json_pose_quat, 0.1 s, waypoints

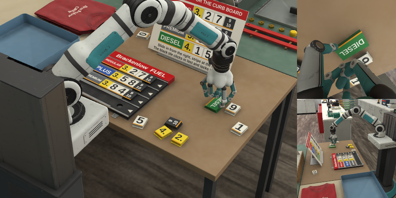R 598 -310 48, 0 2 -100, -11 -99 -2, 61, tips 0 -47 145, -20 7 93, 20 28 147, -20 28 147, 13 4 121. Base. Camera -823 -895 1280, 65 42 -63, 54 -84 0
{"arm": {"position": [0.598, -0.310, 0.048], "rotation": [0.010, -0.998, 0.057, 0.002], "gripper": 0.061, "thumb": [0.000, -0.047, 0.145], "index": [-0.020, 0.007, 0.093], "middle": [0.020, 0.028, 0.147], "ring": [-0.020, 0.028, 0.147], "little": [0.013, 0.004, 0.121]}, "base": [0.000, 0.000, 0.000]}

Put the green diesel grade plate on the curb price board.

{"arm": {"position": [0.599, -0.309, 0.044], "rotation": [0.006, -0.999, 0.051, -0.002], "thumb": [0.000, -0.046, 0.145], "index": [-0.020, 0.006, 0.093], "middle": [0.020, 0.028, 0.146], "ring": [-0.020, 0.029, 0.147], "little": [0.014, 0.005, 0.119]}}
